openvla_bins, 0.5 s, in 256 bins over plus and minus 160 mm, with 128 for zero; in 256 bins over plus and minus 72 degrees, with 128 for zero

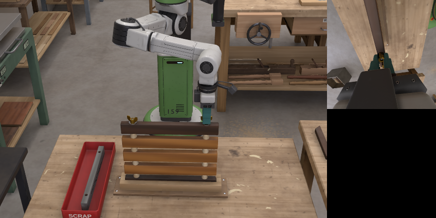R 155 35 1633, 2 85 53, 5 -53 85, 17. Base. Camera 1967, -2 -85 -53

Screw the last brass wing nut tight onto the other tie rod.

128 128 128 128 128 128 122 128 128 128
